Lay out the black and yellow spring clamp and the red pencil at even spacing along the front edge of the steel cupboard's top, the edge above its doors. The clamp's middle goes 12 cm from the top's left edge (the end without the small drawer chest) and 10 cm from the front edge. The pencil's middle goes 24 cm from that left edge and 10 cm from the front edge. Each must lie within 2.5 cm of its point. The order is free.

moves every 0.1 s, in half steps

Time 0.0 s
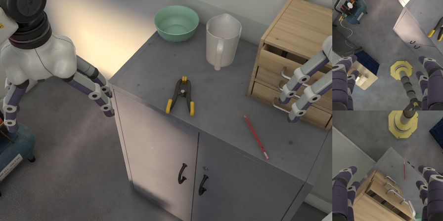C553 R605683397500600500402500481202t529383735i529616735m471616735r471384735e679620308 L434682390500600500598500519202t529617735i529383734m471383734r471617734e372630295

Lt500499500i500501500m500501500r500499500
L499514496504500499500t500488500i500512500m500512500r500488500
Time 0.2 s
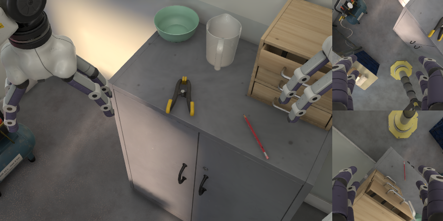C553 R605683397500600500402500481202t529383735i529616735m471616735r471384735e679620308 L434682390500600500598500519202t529616735i529384735m471384735r471616735e372630295

L497534490513502496500i500512500m500512500r500488500
L494548487519504493500t500489500i500511500m500511500r500489500
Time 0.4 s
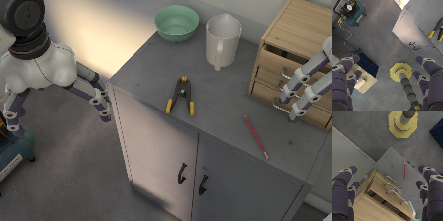C553 R605683397500600500402500481202t529383735i529616735m471616735r471384735e680620308 L434687389501600506598497518185t529606735i529395735m471395735r471605735e368635293

L497548490520504491500t500494500i500511500m500511500r500489500
L501548492518504490500t500495500i500511500m500511500r500489500
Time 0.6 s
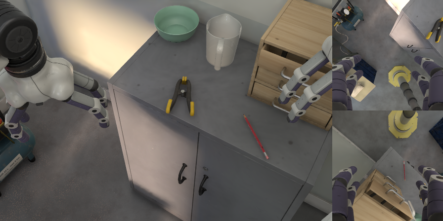C553 R605683397500600500402500481202t529383735i529616735m471616735r471384735e680620308 L434692389505599514598493517176t529602735i529400735m471400735r471600735e361646291

L505542497515504492500t500495500i500511500m500511500r500489500
R500500500 L504536499511504494500t500493500i500511500m500511500r500489500
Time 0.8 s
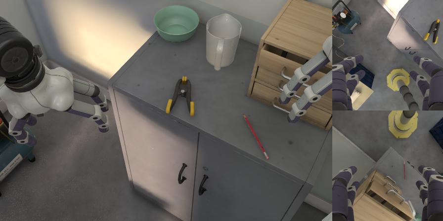C553 R605683397500600500402500481202t529383735i529616735m471616735r471384735e680620308 L435697389508598520598489514166t529599735i529407735m471407735r471593735e356658290

L504528503507504495500t500492500i500511500m500511500r500489500
L506526503505502495500t500492500i500511500m500511500r500489500e484560510
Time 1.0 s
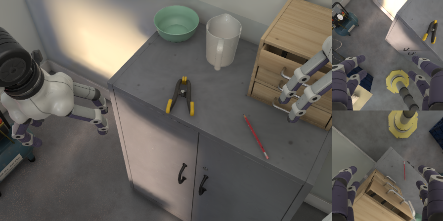C553 R605683397500600500402500481202t529383735i529616735m471616735r471384735e680620308 L435699389511597523598486513153t529593735i529414735m471414735r471586735e354667292

L506528503505502495500t500492500i500511500m500511500r500489500e488544498
L511532508507504493500t500492500i500511500m500511500r500489500e491520478
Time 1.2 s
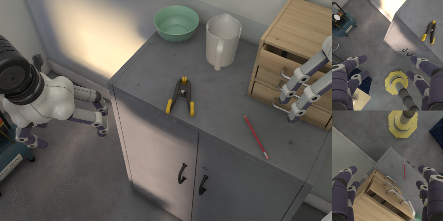C553 R605683397500600500402500481202t529383735i529616735m471616735r471384735e680620308 L436703390514596525598483511142t529588735i529420735m471420735r471580735e352672292

L520540513510506489500t500491500i500512500m500512500r500488500e493494452
L523540520508506489500t500491500i500512500m500512500r500488500e496488461
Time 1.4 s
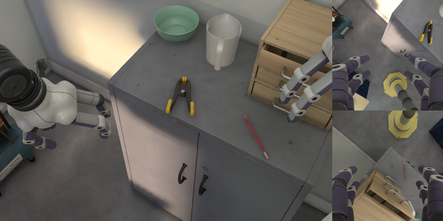C553 R605683397500600500402500481202t529383735i529616735m471616735r471384735e679620308 L439707392518594528597479509129t529582735i529427735m471427735r471572735e351672288

L528540526508506489500t500490500i500512500m500512500r500488500e496506485
L537536534505506491500t500490500i500512500m500512500r500488500e496524516
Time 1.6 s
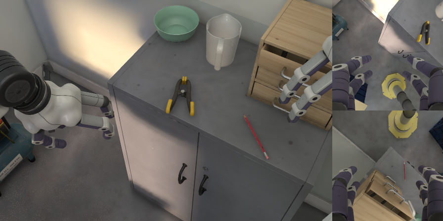C553 R605683397500600500402500481202t529383735i529616735m471616735r471384735e679620308 L442711395522593529597475506116t529576735i529435735m471435735r471565735e351673287

L543532537505506493500t500490500i500505500m500505500r500495500
L540522532503506496500t500491500i500505500m500505500r500495500
